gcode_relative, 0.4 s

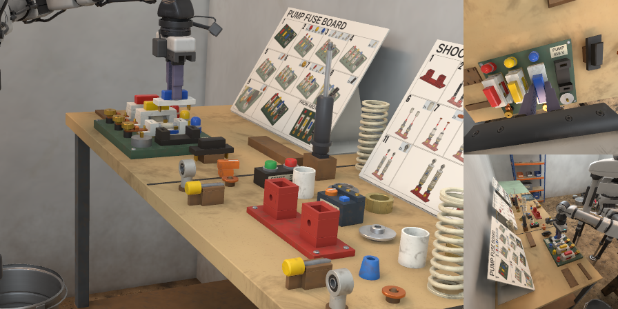R 607 -204 880, 2 -1 -100, -57 -82 0, 17. Base. Camera -728 -1085 1208, 84 46 -28, 50 -87 6

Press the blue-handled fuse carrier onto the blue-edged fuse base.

G91 G1 X-7.2 Y11.3 Z-11.2 A0.0 B0.0 C0.0 S0.4
